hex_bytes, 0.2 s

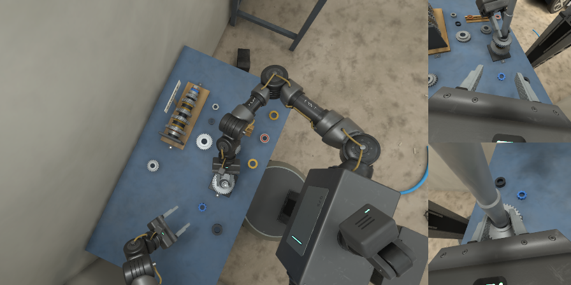R 43 1098 -54, -5 64 -77, -100 0 7, 41. L -131 1023 -181, 62 64 45, 59 0 -81, 69. Camera 1231, 0 99 11, 100 0 0

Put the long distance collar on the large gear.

8008008008008008008238008008008008008005E8
